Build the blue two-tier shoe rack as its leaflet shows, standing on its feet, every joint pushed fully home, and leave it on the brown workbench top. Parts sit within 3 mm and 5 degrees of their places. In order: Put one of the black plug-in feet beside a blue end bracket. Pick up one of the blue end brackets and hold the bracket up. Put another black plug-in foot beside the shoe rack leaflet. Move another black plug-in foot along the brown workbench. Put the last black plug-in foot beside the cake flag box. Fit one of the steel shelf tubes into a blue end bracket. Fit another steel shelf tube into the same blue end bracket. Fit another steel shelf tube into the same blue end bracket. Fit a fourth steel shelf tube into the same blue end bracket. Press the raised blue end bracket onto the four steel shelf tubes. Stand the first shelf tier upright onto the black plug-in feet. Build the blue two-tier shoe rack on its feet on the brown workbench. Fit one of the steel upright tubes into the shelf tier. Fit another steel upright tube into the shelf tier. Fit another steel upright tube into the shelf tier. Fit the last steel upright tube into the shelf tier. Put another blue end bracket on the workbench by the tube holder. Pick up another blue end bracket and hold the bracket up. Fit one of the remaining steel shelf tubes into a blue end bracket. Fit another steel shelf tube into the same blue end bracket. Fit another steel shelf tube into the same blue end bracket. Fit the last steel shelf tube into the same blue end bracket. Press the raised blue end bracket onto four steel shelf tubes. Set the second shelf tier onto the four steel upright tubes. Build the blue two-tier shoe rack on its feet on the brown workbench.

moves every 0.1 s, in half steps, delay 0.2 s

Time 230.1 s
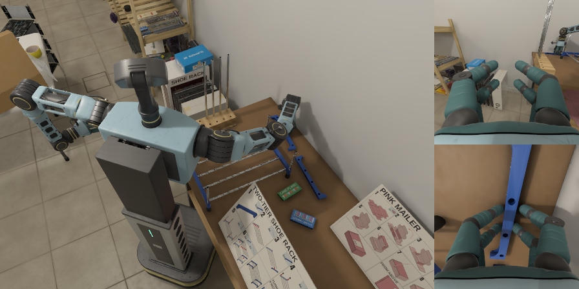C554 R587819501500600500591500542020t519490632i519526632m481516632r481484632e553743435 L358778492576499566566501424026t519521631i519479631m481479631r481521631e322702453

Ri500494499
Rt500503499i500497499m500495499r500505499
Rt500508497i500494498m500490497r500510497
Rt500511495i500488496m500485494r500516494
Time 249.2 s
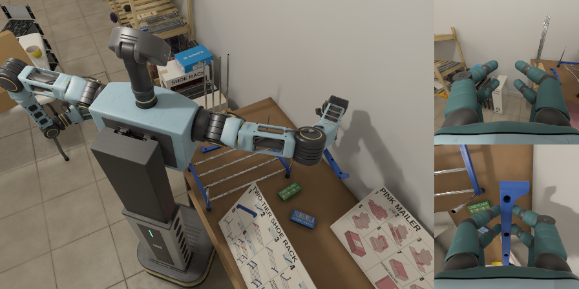C554 R609756439500600500595500531012t518486630i519514631m481513631r481485630e564684379 L358754492575499566566501425026t519521631i519479631m481479631r481521631e322679453

R514420485e498496494
R507454491
hold
hold
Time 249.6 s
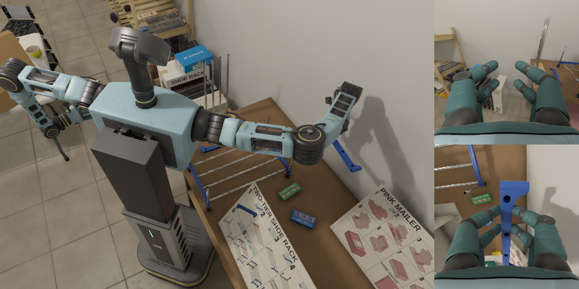C554 R611741437500600500595500531012t518486630i519514631m481513631r481485630e563681377 L358754492576499566566501425026t519521631i519479631m481479631r481521631e322679453

hold
hold
B499501497
B498504490
B496510478
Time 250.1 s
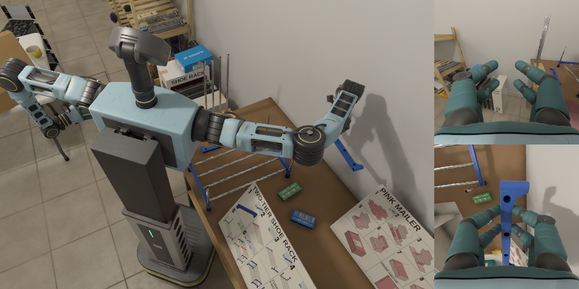C554 R612740436500600500595500530012t518486630i519514631m481513631r481485630e563682377 L359754492576499565565501424026t519521631i519479631m481479631r481521631e322679453

B493515466
B491520456
B489524447
B488527439
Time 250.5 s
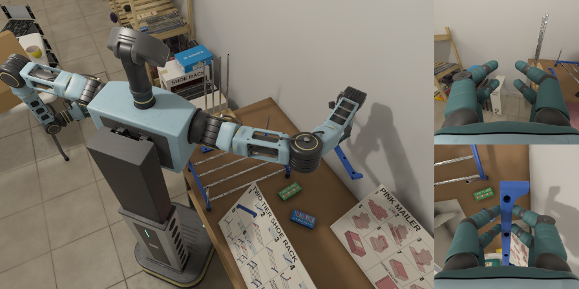C554 R609741423499600500597501523012t518486630i519514631m481513631r481485630e554682365 L361754497580499559559501420026t519521631i519479631m481479631r481521631e321679463

R497498499 B487530432
B487532427
Rt500519491r500528483 B486534423
B486535422
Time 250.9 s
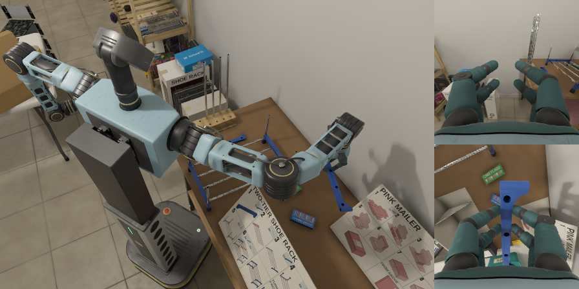C554 R595740389500600500600500504012t518486630i519514631m481513631r481485630e529682342 L366754510590499543543501410026t519521631i519479631m481479631r481521631e321679485

B486535422
B486533425
B486531429
B487529435
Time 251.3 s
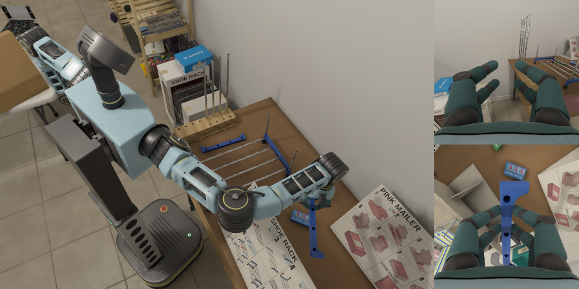C554 R567740349500600500597500478012t518486630i519514631m481513631r481486630e496682322 L378754525598499518518501402026t519521631i519479631m481479631r481521631e327679510

B489526441
B491522450
B492518460
B494513471
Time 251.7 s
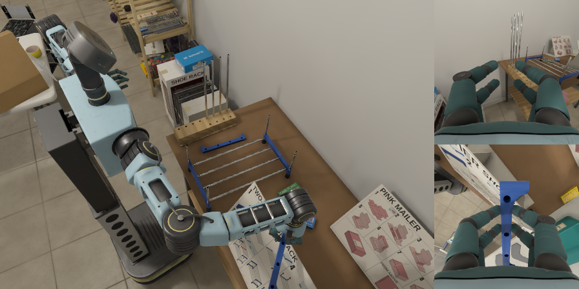C554 R545740328500600500593500462012t518486630i519514631m481513631r481486630e468682313 L387754533600499502502501400026t519521631i519479631m481479631r481521631e335679528

B496508482
R502502496
hold
hold
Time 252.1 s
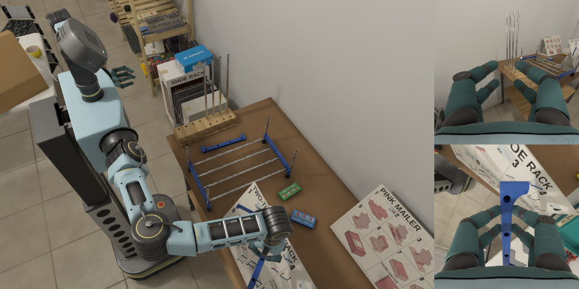C554 R533740320500600500589500455012t518486630i519514631m481513631r481486630e458682311 L391754537600499494494501400026t519521631i519479631m481479631r481521631e339679534

hold
hold
hold
L509508500498500499500t500499500i500501500m500501500r500499500
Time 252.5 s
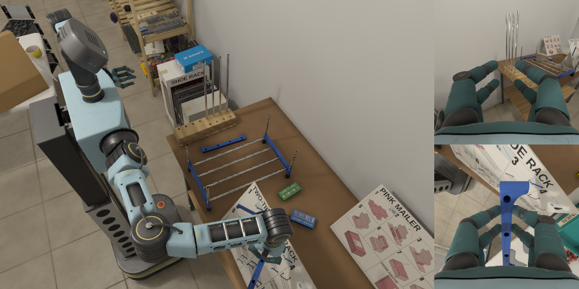C554 R534740319500600500589500455012t518486630i519514631m481513631r481486630e458682311 L392754536600499494494501400026t519521631i519479631m481479631r481521631e339679534

L526516497497500496500
L553530493496500496500
L575542488496500494500
Rt500519492i500469482m500470482r500528484 L601554481496498496500
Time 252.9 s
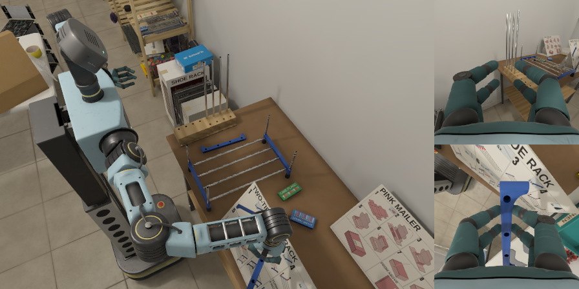C554 R534740319500600500589500455012t518486630i519514631m481513631r481486630e458682311 L394756536600498494494500400025t519520631i519479631m481480631r481520631e339682535

L618562474494496495500
L629568465495494497500
L633568461495492497500
L633568456498490499500
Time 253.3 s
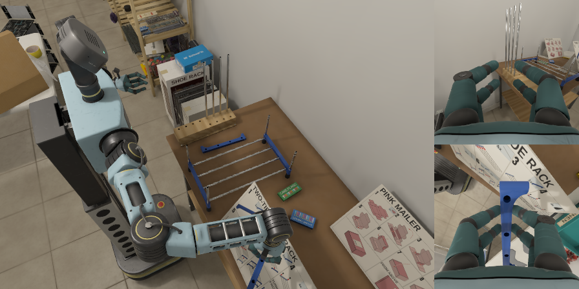C554 R534740320500600500589500455012t518486631i519514631m481513631r481486630e458682311 L411765533600494495495498400024t519520631i519480631m481480631r481520631e345695539

L634566455497488501500
L633566452498486504500
L632566449500484504500
L632564445501482507500e586596484
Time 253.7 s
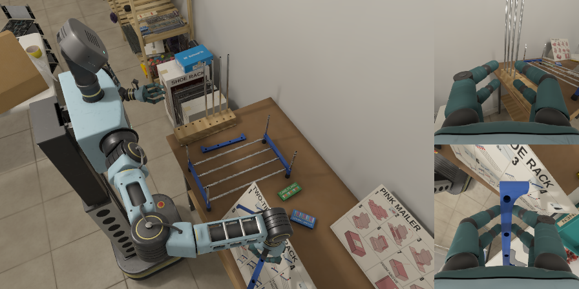C554 R534740320500600500589500455012t518486631i519514631m481513631r481486630e458682311 L433776526600493501500496400024t519520631i519480631m481480631r481520631e356711541

L630562444501482507500
L620554446502482510500
L606546452504482511500
L581536462505484509500
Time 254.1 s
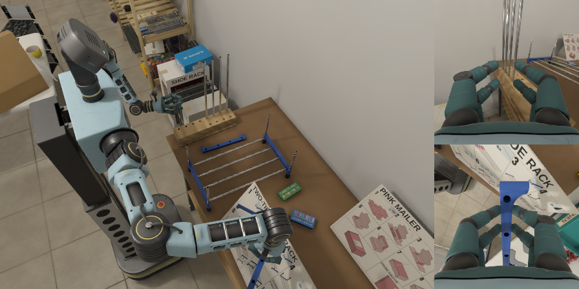C554 R534740319500600500589500455012t518486631i519514631m481513631r481486630e458682311 L457787517599495511511497401024t519520631i519480631m481480631r481520631e370726538

L557524475503486508500
L531514486
hold
hold
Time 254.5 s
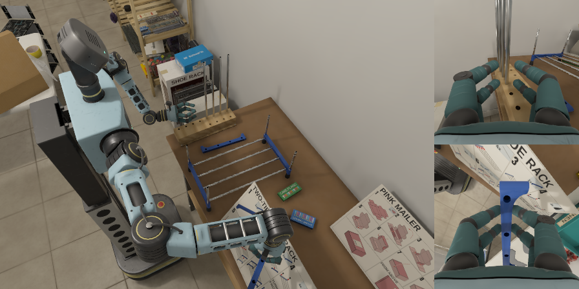C554 R534740319500600500589500455012t518486631i519514631m481513631r481486630e458682311 L469792512598499519519499402024t519520631i519480631m481480631r481520631e377734533

L498500499502500501500
hold
hold
L497500501500500500500
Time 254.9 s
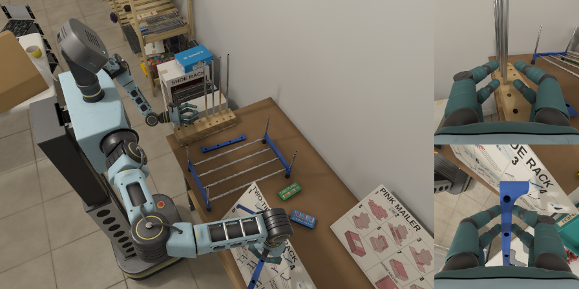C554 R534740319500600500589500455012t518486631i519514631m481513631r481486630e458682311 L469793512598500519519500402024t519520631i519480631m481480631r481520631e377734533

hold
hold
L496500504
hold
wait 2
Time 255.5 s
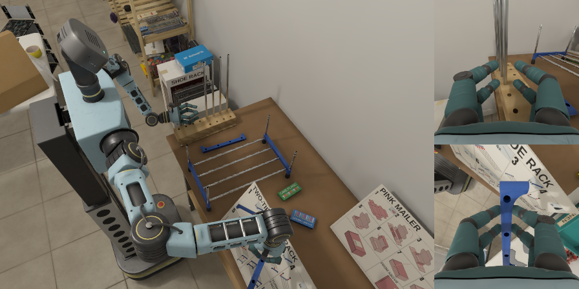C554 R534740319500600500589500455012t518486631i519514631m481513631r481486630e458682311 L469793512598500519519500402024t519520631i519480631m481480631r481520631e377734533

hold
L507500504
L517500506
L532500511
L542498514e529502496
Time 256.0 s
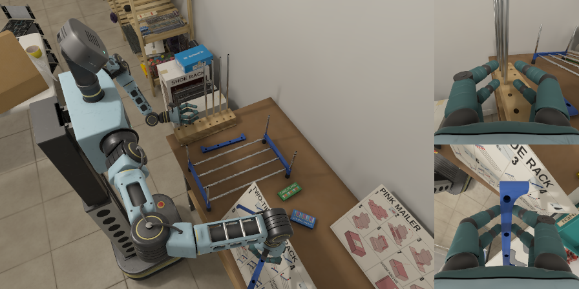C554 R534740319500600500589500455012t518486631i519514631m481513631r481486630e458682311 L470793512598500519519500402024t519520631i519480631m481480631r481520631e378735533

L549498513
L549498513
L539498511
L525498508
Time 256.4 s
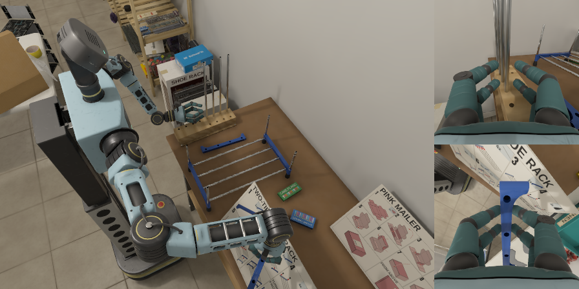C554 R534740319500600500589500455012t518486631i519514631m481513631r481486630e458681311 L478793515598500519519500402024t519520631i519480631m481480631r481520631e382735532

L513500504
hold
hold
hold
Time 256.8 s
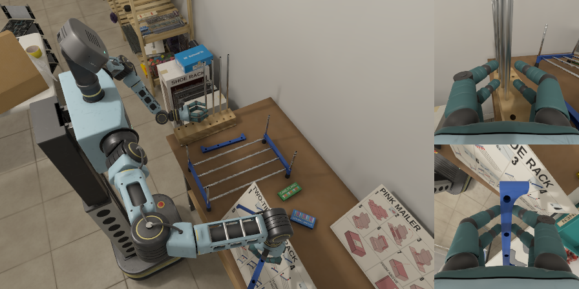C554 R534740319500600500589500455012t518486631i519514631m481513631r481486630e458681311 L481793515598500519519500402024t519520631i519480631m481480631r481520631e384736531

L497498501
hold
Lt500495500i500505500m500504500r500496500
hold
Lt500495500i500505500m500504500r500496500
Lt500495500i500505500m500504500r500496500
Lt500495500i500505500m500504500r500496500
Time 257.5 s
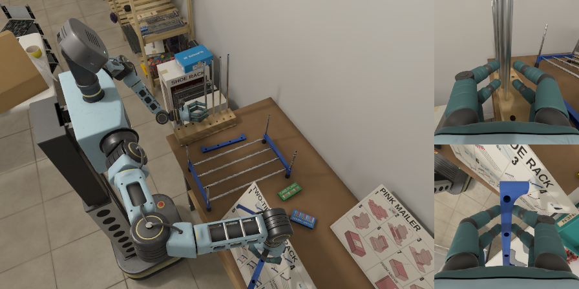C554 R534740319500600500589500455012t518486631i519514631m481513631r481486630e458681311 L481793515598500519519500402016t519516631i519483631m481483631r481517631e384736531

Lt500495500i500505500m500504500r500496500
Lt500499500i500505500m500504500r500496500
Li500501500m500504501r500496501
Lm500504500r500501500
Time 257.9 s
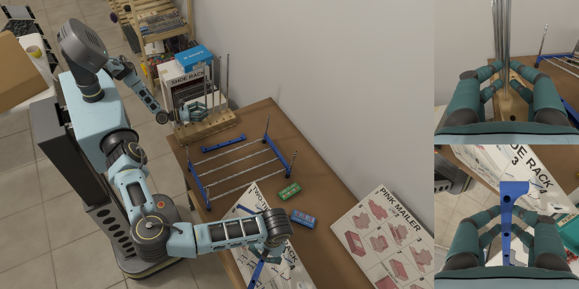C554 R534740319500600500589500455012t518486631i519514631m481513631r481486630e458681311 L481793515598500519519500402007t519511632i519488632m481488631r481512631e384736531

Lt500495498i500506497m500504498r500496498
Lt500490496i500514494m500511494r500488494
Lt500486494i500520491m500517491r500481491
L498494499t500486494i500520491m500518491r500481491
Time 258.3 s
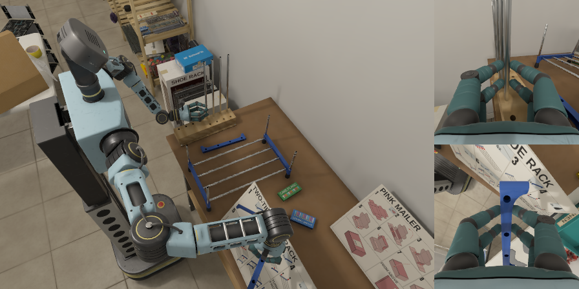C554 R534740319500600500589500455012t518486631i519514631m481513631r481486630e458681311 L481793515598500519519500402006t519511631i519489631m481489631r481512631e384736531

L496484498
L496466500i500519490
L497446501
L500428496
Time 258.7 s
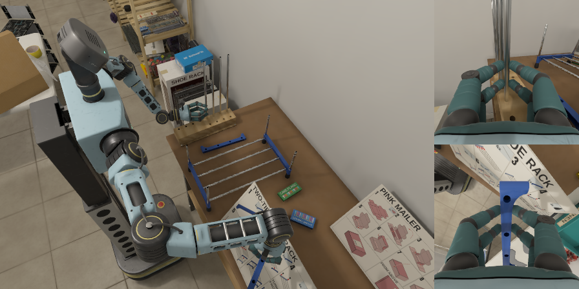C554 R534740319500600500589500455012t518486631i519514631m481513631r481486630e458681311 L481791515598500519519500402004t519510631i519490631m481490631r481510630e383735532

L502416487e483462530
L511416472499502497500
L528428453
L550448435499504497500
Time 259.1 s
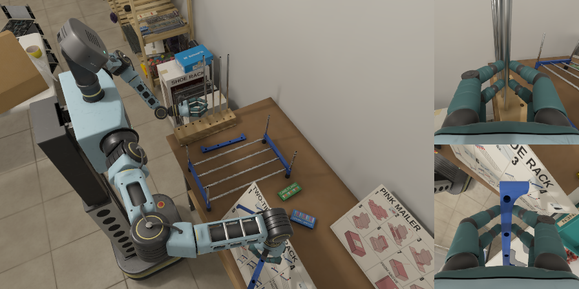C554 R534740319500600500589500455012t518486631i519514631m481513631r481486630e458682311 L482779513598500519519500402004t519510631i519490631m481489631r481510630e380729536

Rt500518493 L574468423499504497500
L594486422e581538458
L610498427e596540445
L620510437e604536433
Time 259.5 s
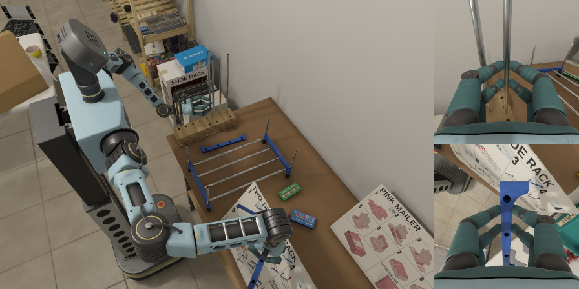C554 R534740319500600500589500455012t518486631i519514631m481513631r481485630e458682311 L491772504598499518518499402004t519510631i519490631m481489631r481510630e388733533

L625522446499498502500e605532423
L621528457
L609534469
L588534481501498503500
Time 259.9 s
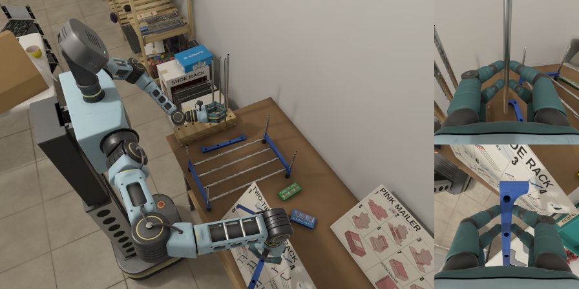C554 R534740319500600500589500455012t518486631i519514631m481513631r481485630e458681311 L511774494598499518518499402004t519510631i519490631m481489631r481510630e405738522

L561532490
L538522496
hold
hold
